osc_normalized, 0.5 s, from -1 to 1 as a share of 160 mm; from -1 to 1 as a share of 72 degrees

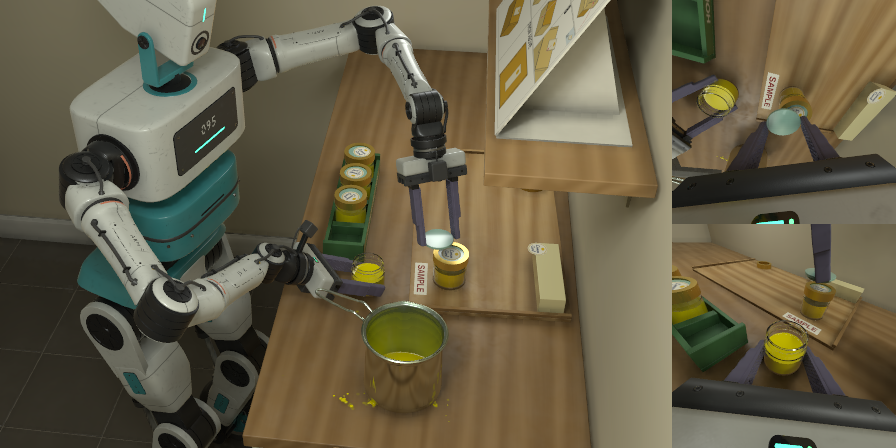R 452 81 21, 50 71 -50, 82 -58 -1, 67. L 569 156 124, 28 -26 -92, 70 71 1, 61. Base. Camera 1087 -1220 1290, -38 69 -61, 88 47 -1

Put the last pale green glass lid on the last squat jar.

[0.000, 0.000, 0.000, 0.000, 0.000, 0.000, 0.16, -0.597, -0.393, 0.017, 0.005, -0.002, -0.061, 0.20, 0.000, 0.000, 0.000]
